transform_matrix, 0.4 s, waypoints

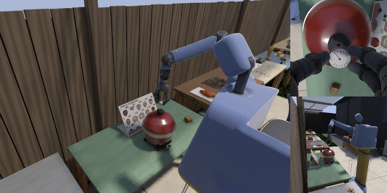R 648 -235 427, 3 0 -100, 100 -2 3, 29, tips 0 -27 176, 15 24 178, -15 27 178. Base. Camera -162 720 1211, 62 -59 -51, -68 -74 3
matrix: 0.021 0.999 0.028 0.648 1.000 -0.021 0.002 -0.235 0.003 0.028 -1.000 0.427; gripper: 0.029; thumb: 0.000 -0.027 0.176; index: 0.015 0.024 0.178; middle: -0.015 0.027 0.178
base: 0.000 0.000 0.000

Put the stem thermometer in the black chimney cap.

matrix: 0.006 1.000 0.029 0.650 1.000 -0.005 -0.018 -0.233 -0.018 0.029 -0.999 0.402; gripper: 0.014; thumb: 0.000 -0.018 0.174; index: 0.015 0.018 0.176; middle: -0.015 0.019 0.176
